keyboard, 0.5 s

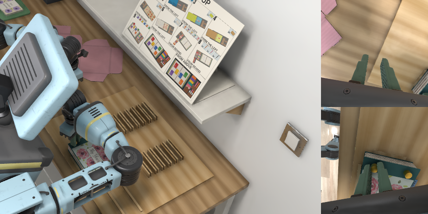R -183 1316 1058, 0 100 0, 48 0 88, 13. L -228 1270 1285, 0 100 1, 67 1 -74, 26. Base. Camera 1380, 7 72 69, 99 -10 0

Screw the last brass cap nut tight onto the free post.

R> s1 e60 x3
